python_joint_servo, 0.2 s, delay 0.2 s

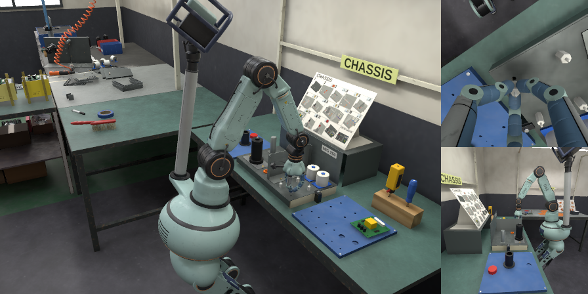R joints 6 13 132 2 26 -38, 328 -38 67, 0 0 -100, 87 50 -1, 5, tips 0 -9 145, 9 6 146, -10 6 145. Torso joints 251. Base. Camera -565 -1111 961, 40 80 -45, 90 -45 0
arm.servo_j([0.105, 0.231, 2.300, 0.028, 0.458, -0.655])
arm.gripper.move(0.005)
arm.move_thumb(0.000, -0.009, 0.145)
arm.move_index(0.009, 0.006, 0.146)
arm.move_middle(-0.010, 0.006, 0.145)
torso.move(0.251)
base.move(0.000, 0.000, 0.000)

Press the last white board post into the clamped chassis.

arm.servo_j([0.118, 0.229, 2.313, 0.069, 0.433, -0.713])
arm.gripper.move(0.051)
arm.move_thumb(0.000, 0.025, 0.116)
arm.move_index(-0.033, -0.019, 0.094)
arm.move_middle(0.032, -0.019, 0.095)
